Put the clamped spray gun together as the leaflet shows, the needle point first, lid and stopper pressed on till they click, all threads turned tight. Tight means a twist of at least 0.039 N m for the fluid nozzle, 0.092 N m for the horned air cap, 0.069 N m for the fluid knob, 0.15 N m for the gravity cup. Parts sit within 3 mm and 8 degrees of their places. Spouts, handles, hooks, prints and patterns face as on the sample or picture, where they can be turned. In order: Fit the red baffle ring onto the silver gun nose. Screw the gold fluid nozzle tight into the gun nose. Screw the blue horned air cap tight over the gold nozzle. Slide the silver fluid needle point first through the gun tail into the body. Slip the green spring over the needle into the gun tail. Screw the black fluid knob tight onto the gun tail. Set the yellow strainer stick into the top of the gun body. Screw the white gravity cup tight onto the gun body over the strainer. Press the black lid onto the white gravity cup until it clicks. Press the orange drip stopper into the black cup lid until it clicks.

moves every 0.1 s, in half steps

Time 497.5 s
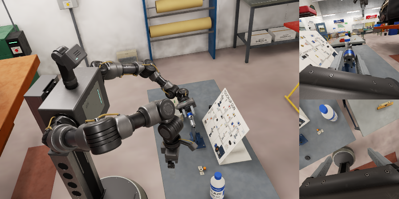C537 R500724431500600500483500401110e447643401 L529770557511499401404526489040e467727637

L500500500488500616500
L500500500488500621500
L500500500487500623500
L499500501487500620500
L499498501487500620500
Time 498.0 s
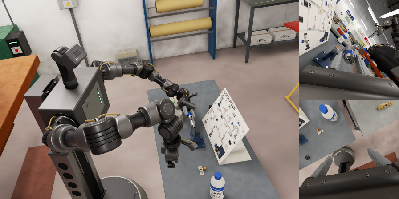C537 R500724431500600500483500401110e447643401 L529770557511500401429430492040e464729639

L500498500488500618500
L499500499488502607500
L500500500489500590485
L500502500494500555500
L500498500498500513500
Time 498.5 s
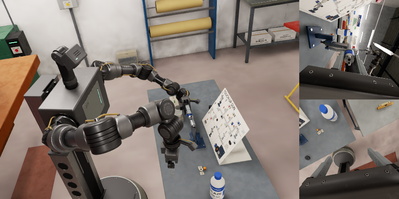C537 R500724431500600500483500401110e447643401 L529770557511500401493400500031e461732640

L500500500506500456500
L500500500510500408500
L500500500513500383494
L500500500513500377500
L500500500513500377500
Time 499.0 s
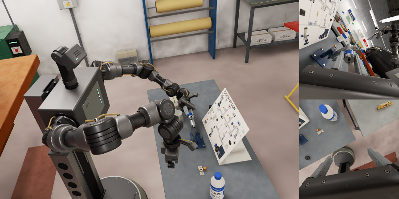C537 R500724431500600500483500401110e447643401 L529770557511500401423437492030e463730639

L500500500512498379500
L500500500512500379500
L500500500513500383500e519488488
L500500500512500393500
L500500500510500411500
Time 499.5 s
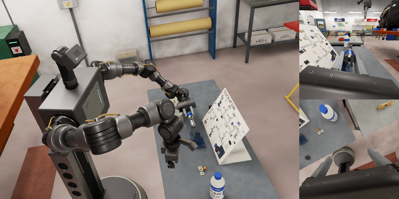C537 R500724431500600500483500401110e447643401 L529770557511500401405529490030e467727637

L500500500506500448500
L500500500502500479500
hold
hold
L500500500500500500510
hold
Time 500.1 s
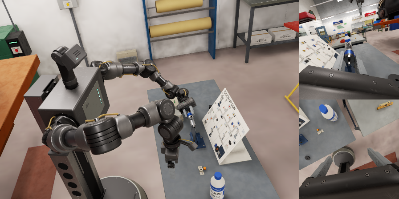C537 R500724431500600500483500401110e447643401 L529770557511500401411545490030e468727636

hold
hold
L500498500500500508500
L499498499494500547500
L500500500490500589500
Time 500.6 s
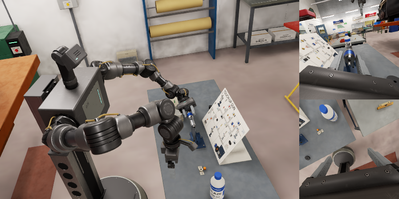C537 R500724431500600500483500401110e447643401 L529770557511500401407534490040e468727637

L499502501488500616500
L500500500488500621500
L499498499487500623500
L500500500487500620500
L500500500487500620500
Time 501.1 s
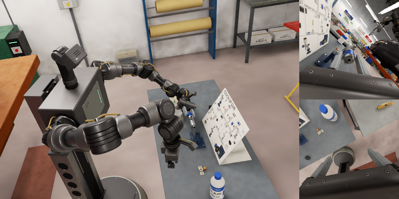C537 R500724431500600500483500401110e447643401 L529770557511500401422438492040e464729639

L500500500488500618500
L500500500488500607500
L500498500490500589484
L499500499496500554500
L500498500498500513500
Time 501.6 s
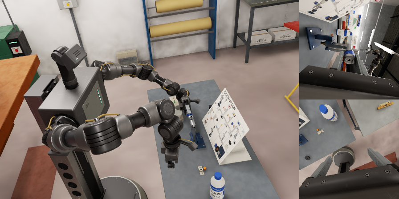C537 R500724431500600500483500401110e447643401 L529770557511500401492400499031e462732640

L500500500506500456500
L500500500510500408500
L500500500513500383493
L500500500513500377504
L500500500513500380500
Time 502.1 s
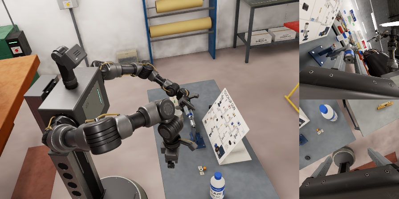C537 R500724431500600500483500401110e447643401 L529770557511500401430429492031e463730639

L500500500513500380500
L500500500513500377500
L500500500513500380500e519490488
L500500500512500393500
L500500500508500413510
